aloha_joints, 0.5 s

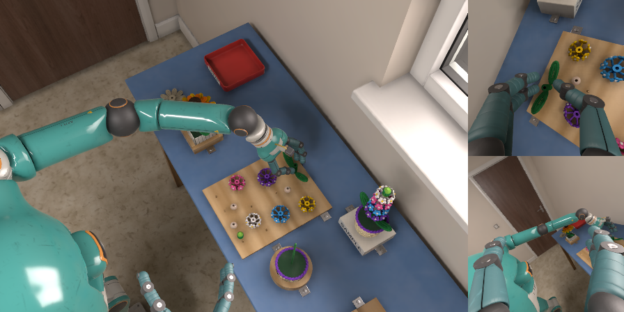R joints 25 59 52 136 -50 67 -76, 311 -222 1218, 35 93 -7, 83 -35 -43, 126, tips 0 -75 146, 12 74 147, -12 74 147. L joints 90 26 -52 55 -115 59 -122, 713 -21 864, 42 -38 -82, -90 -31 -32, 21, tips 0 20 146, 12 -18 147, -12 -18 147. Torso joints 431. Base. Camera 304 -453 2014, 22 42 -88, 83 -55 -5
[1.573, 0.446, -0.915, 0.965, -2.006, 1.035, -2.133, 0.16, 0.000, 0.020, 0.146, 0.012, -0.018, 0.147, -0.012, -0.018, 0.147, 0.434, 1.024, 0.908, 2.369, -0.873, 1.173, -1.321, 1.00, 0.000, -0.075, 0.146, 0.012, 0.074, 0.147, -0.012, 0.074, 0.147, 0.431, 0.000, 0.000, 0.000]

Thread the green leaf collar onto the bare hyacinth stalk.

[1.561, 0.431, -0.917, 0.918, -1.996, 1.004, -2.174, 0.17, 0.000, 0.019, 0.145, 0.012, -0.018, 0.147, -0.012, -0.018, 0.147, 0.434, 1.023, 0.908, 2.369, -0.873, 1.173, -1.321, 1.00, 0.000, -0.075, 0.146, 0.012, 0.074, 0.147, -0.012, 0.074, 0.147, 0.431, 0.000, 0.000, 0.000]
